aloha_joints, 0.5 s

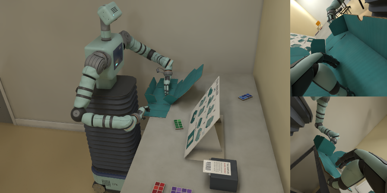R joints -14 40 1 107 142 -73 -70, 313 -238 19, 26 65 -71, 26 66 70, 37, tips 13 15 104, 18 65 105, 3 66 105. L joints 36 43 -44 110 91 -75 -6, 389 83 14, 1 -1 -100, -14 99 -1, 74, tips 12 4 104, 18 -83 105, 4 -81 105. Torso joints 289. Base. Camera 686 -1552 922, -24 84 -49, 97 23 -7
[0.632, 0.752, -0.772, 1.929, 1.580, -1.311, -0.109, 0.91, 0.012, 0.004, 0.104, 0.018, -0.083, 0.105, 0.004, -0.081, 0.105, -0.243, 0.698, 0.011, 1.864, 2.475, -1.278, -1.222, 0.46, 0.013, 0.015, 0.104, 0.018, 0.065, 0.105, 0.003, 0.066, 0.105, 0.289, 0.000, 0.000, 0.000]

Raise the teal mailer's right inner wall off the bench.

[0.628, 0.746, -0.779, 1.916, 1.574, -1.312, -0.114, 0.91, 0.013, 0.003, 0.105, 0.018, -0.082, 0.105, 0.004, -0.083, 0.106, -0.236, 0.672, -0.004, 1.814, 2.463, -1.291, -1.253, 0.47, 0.012, 0.014, 0.104, 0.018, 0.065, 0.105, 0.003, 0.064, 0.105, 0.289, 0.000, 0.000, 0.000]
